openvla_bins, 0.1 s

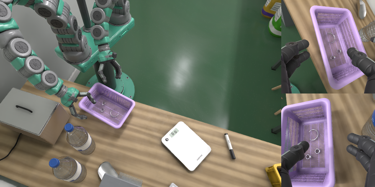R -260 77 944, 60 55 58, -50 83 -27, 68, tips 0 -43 146, 12 41 146, -12 41 146. L -156 -83 1023, 21 95 25, -70 32 -63, 67, tips 0 43 146, 12 -41 146, -12 -41 146. Camera 1816, 1 -49 -87

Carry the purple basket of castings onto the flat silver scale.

130 130 131 128 127 129 138 128 128 128 128 128 128 128 128 128 126 133 132 128 124 124 137 128 128 128 128 128 128 128 128 128
